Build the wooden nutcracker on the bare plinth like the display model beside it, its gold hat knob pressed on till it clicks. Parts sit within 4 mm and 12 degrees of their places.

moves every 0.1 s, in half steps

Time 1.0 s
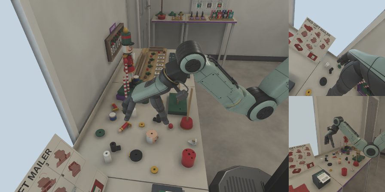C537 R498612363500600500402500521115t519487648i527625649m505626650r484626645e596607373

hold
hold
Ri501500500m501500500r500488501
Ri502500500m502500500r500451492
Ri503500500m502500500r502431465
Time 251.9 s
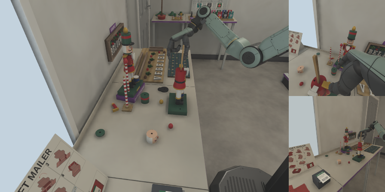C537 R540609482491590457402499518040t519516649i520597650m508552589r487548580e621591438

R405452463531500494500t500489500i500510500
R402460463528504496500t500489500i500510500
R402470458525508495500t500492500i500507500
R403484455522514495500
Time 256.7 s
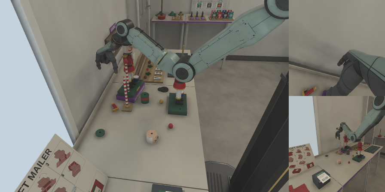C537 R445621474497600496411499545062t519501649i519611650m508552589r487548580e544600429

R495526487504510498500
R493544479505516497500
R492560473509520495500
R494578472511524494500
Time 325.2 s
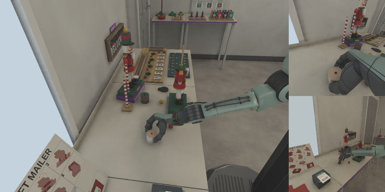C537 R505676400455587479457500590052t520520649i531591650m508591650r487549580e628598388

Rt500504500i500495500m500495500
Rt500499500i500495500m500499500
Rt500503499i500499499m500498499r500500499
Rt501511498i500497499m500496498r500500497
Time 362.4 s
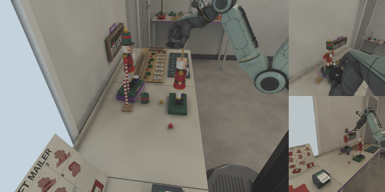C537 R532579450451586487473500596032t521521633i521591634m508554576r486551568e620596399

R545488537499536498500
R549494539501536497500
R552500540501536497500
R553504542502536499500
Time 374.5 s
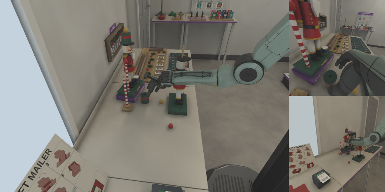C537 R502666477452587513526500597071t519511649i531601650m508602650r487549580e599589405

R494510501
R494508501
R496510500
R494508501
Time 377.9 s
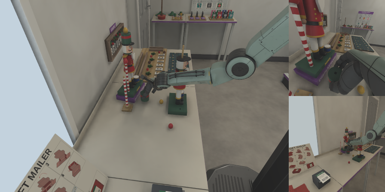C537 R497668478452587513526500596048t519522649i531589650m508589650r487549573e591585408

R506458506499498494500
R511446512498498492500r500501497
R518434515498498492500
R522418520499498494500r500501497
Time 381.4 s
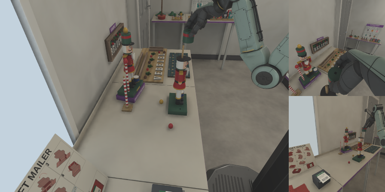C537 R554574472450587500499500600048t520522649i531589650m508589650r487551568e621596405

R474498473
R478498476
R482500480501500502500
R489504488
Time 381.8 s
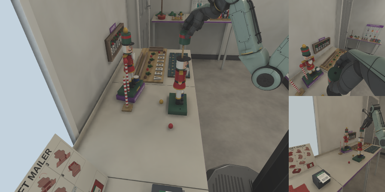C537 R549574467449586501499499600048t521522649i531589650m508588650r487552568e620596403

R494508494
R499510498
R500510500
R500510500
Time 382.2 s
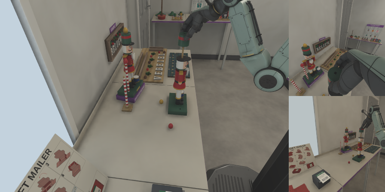C537 R548576467449586500499499600048t521522649i531589650m508588650r487552568e622596402

R500510500t500517497
hold
hold
hold
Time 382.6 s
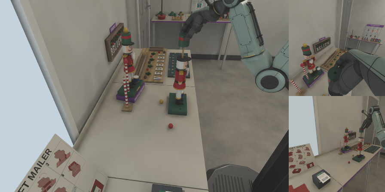C537 R548576467448586501499499600048t521522649i531589650m508588649r487552568e622597401

R498498501
R501490502
R506488506
R514490513
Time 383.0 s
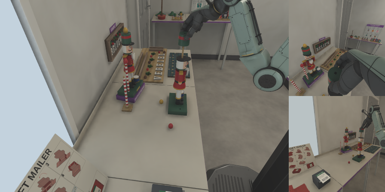C537 R548575467449586500499499600048t520522649i531589650m508588650r487552568e621596402

R523492522
R530494529
R526498527
R520498521502500499500
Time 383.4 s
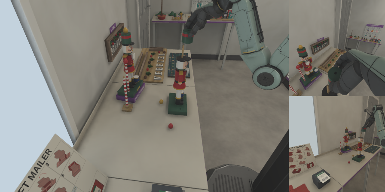C537 R554573473449586500499499600048t520522649i531589650m508588650r487552568e622596405

R510498510
hold
R499500498
hold
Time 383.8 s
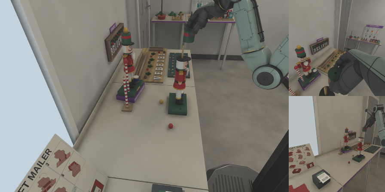C537 R555573474449586501499498600048t520522649i531589650m508588650r487552568e622596405

hold
hold
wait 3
R494500494
R486500487
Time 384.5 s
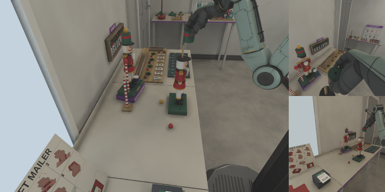C537 R555573473449586501499498600048t520522649i531589650m508588650r487552568e622596405

R479498478499500498500
R474498473
R475498475
R480500481
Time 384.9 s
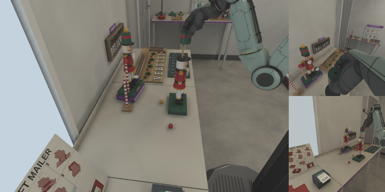C537 R549573468450587501499499600048t520522649i531589650m508588650r487552568e620596404

R489504488498500501500
R494508494
R499510498
R500510500
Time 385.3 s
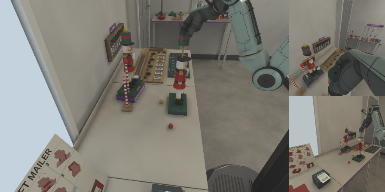C537 R548575467450586500499499600048t520522649i531589650m508588650r487552568e620596402

R500510500
R500510500
hold
hold
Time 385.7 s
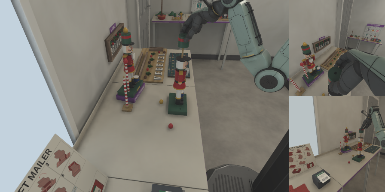C537 R548577467450586500499499600048t520522649i531589650m508588650r487552568e622597401

hold
R502508499
R502518499
R500528500
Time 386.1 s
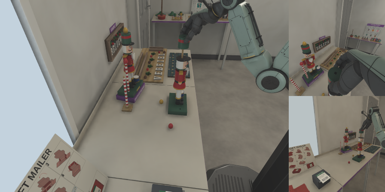C537 R548579467450586500499499600048t520522649i531589650m508588650r487552568e623597400

R500536500
R500540500
R502542499
R500536500
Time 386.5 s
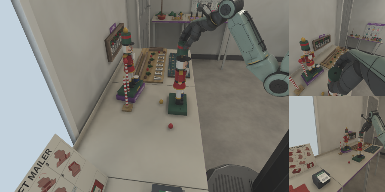C537 R548587467450586500499500600048t520522649i531589650m508588650r487552568e629598395

R500528500
R500518500
R500512500
R500506500
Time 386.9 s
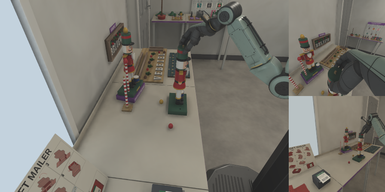C537 R548592467449586500499499600048t520522649i531589650m508588650r487552568e632598393

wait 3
Rt501509499i499495499m500496499
Rt499500500i500499500m500499500
Rt500499500i500501500m500501500
Ri500501500
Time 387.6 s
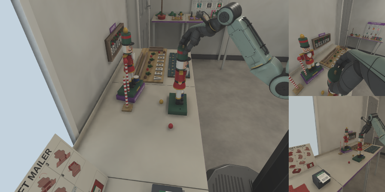C537 R548593467450586500499499600051t519519649i531590650m508589650r487552568e632598392

Rt501500500i500501500m500501500
Ri500501500m500501500
Rt500496500i500505500m500506500r500500501
Rt500494500i500506500m500507500r500498505
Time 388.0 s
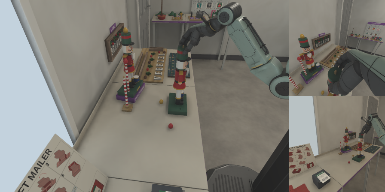C537 R548592467449586500499499600057t520517649i531593650m508594650r487551568e632598392

Rt500496500m500505500r500497508
Rt500499500r500497508
Rt500501500r500499506
hold
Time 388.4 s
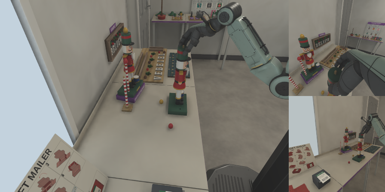C537 R548592467449586500499499600062t520515649i531596650m508597650r487548578e632598392

R506494499r500500502
R518486499
R528480501r500500501
R532476501499500498500
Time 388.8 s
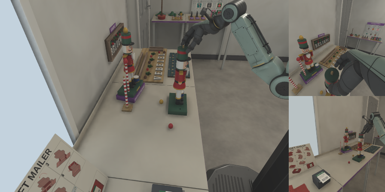C537 R552589467450586500499500600062t520515649i531596650m508597650r487548579e633598392

R519474501500502496500
R492472502500502491500
R459472504499500487500
R430474506500502484500
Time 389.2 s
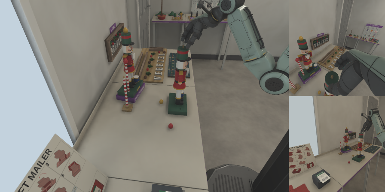C537 R549583467456590500500500600062t520515649i531596650m508597650r487548580e625597398

R411486508500502484500
R402504508499504482500
R407526510500504479500
R414550510500504479500
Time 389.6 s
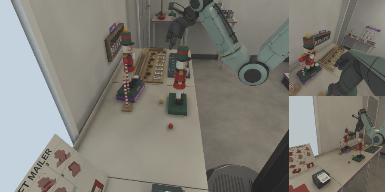C537 R528586470470595501503500600062t520515649i531597650m508597650r487548580e606592407

R428572510499506482500
R444586510500506484500
R459596509501506486500
R472602506499504487500
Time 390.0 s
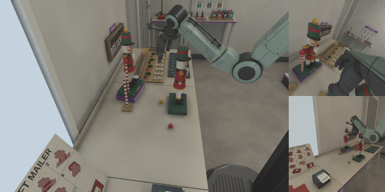C537 R517606472483599501508500600062t520515649i531597650m508597650r487548580e598589407

R482604505499504489500
R489604506499504489500
R496606505500504488500
R499606503500504491500
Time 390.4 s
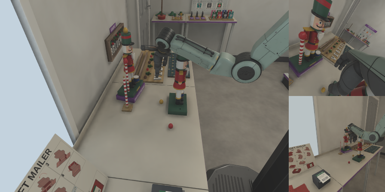C537 R515629473493600501511500599062t520515649i531597650m508597650r487548580e597588406

R505608502500504491500
R512606500500504491500
R516604500499504494500
R521604500500504496500
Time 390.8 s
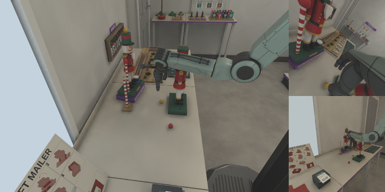C537 R518652473499600500514500599062t520515649i531597650m508597650r487548580e596588407

R521598497501502497500
R520586496
R516568496
R510548497
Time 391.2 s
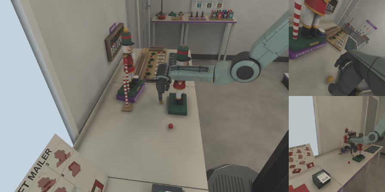C537 R521669472500600500514500599062t520515649i531597650m508597650r487548580e596588407

R506526499
R502510499498500501500
hold
R500500500
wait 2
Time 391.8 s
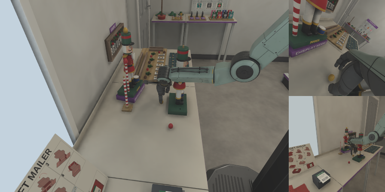C537 R522672472500600499514501599062t520515649i531597650m508597650r487548580e596588407

R500502500t500504500i500496500m500496500
R500506500t500507500i500493500m500493500
R500510500502498499500t500510500i500495500
R500512500t500504500i500494500m500495500
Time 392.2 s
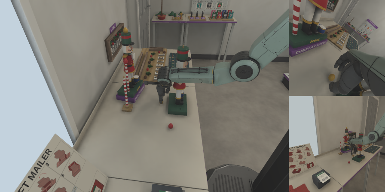C537 R522673472500600500514500599050t520522649i531591650m508591650r487548580e595587407

R500512500t500503500i500495500m500495500
R500510500t500500499i500498500m500499500
R500510500t500507499i499496499m500497499r500500498
R500510500t500502500i500499500m500499500r500501500
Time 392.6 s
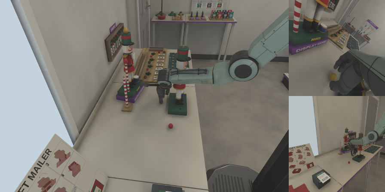C537 R522676472501600500513500599042t520526648i531586650m508587650r487548579e594587408

R500510500t500503500i500497500m500497500r500500499
R500510500t500508499i500495499m500494499r500500497
R500512500t500499500i500501500m501500500r500500501
R500512500m500502500r500500502
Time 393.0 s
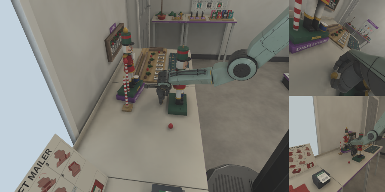C537 R522678472500600500513500599032t520532648i530582649m508582649r487549577e593586408

R502512499
hold
R500502500
hold
hold
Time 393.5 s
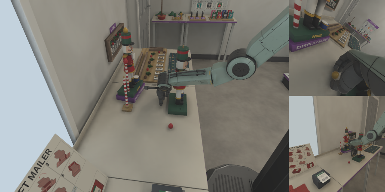C537 R522680472500600500514500599039t520527648i531586650m508585649r487549580e592586409

Ri500499500
Rt500504500i500496500m500497500
Rt500507500i500492500m500493500
Rt500510500i500490500m500490500
Rt500510500m500489500
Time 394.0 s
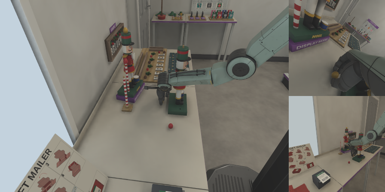C537 R522680472500600500514500599022t520535648i531576650m508577650r487549580e592586409

Rt500508500i500495500m500496500
Rt500499500i500499500m500501500
Rt500505498i499496498m500497498r500500498
Rt501512496i499493497m500493497r500500496
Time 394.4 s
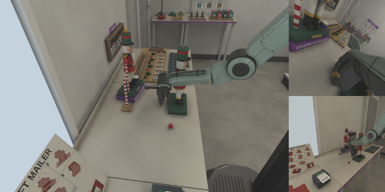C537 R522680472500600500514500599019t520536648i531574650m508575649r487549578e592586409

Rt501511497i499494498m500495498
Rt501511497i499494499m500495498r500500496
R500492500r500500497
R500482500r500500497
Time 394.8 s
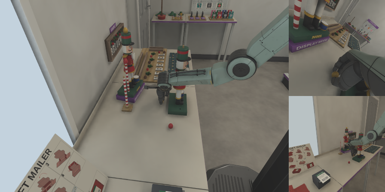C537 R522679472500600500513500599018t520537648i531574650m508574649r487549574e593586408

R500476500r500501497
R502474499
R500468500498496496500r500501497
R498462501498492492500
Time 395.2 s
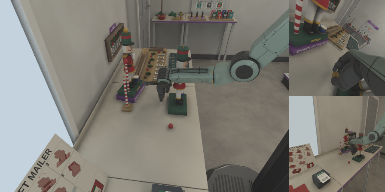C537 R522672472502600500511500599018t520537648i531574650m508574649r487550570e595587407

R498448505497486486500r500501497
R500430509497480479500
R503414514497478474500t501512497i499493498m500494498r500502499
R504408516497476474500t502514496
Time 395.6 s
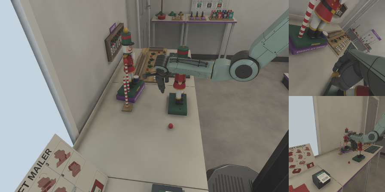C537 R523656474518598499497502600018t520537648i531574650m508574649r487552568e595587408

R503404519499474473500t502516495i499492497m499493497
R503402519500474470500
R502398517502476470500t502516495i498491497m500492497
R502398512504476470500
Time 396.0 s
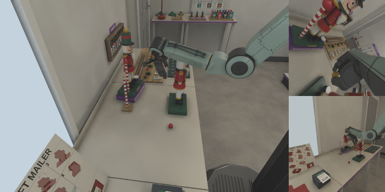C537 R525633478538592505478504597016t520538648i531573650m508574649r487552568e592585410

R501404511505476472500
R500416509504480475500
R500436509504484482500
R501458506502490487500
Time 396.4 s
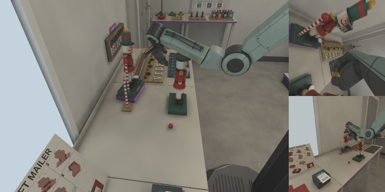C537 R526616481551585514465506593016t520538648i531573650m508574649r487552568e587582411

R502478504502494492500t502515496
Rt501510497i499493498m500494498r500500499
R500500500
hold
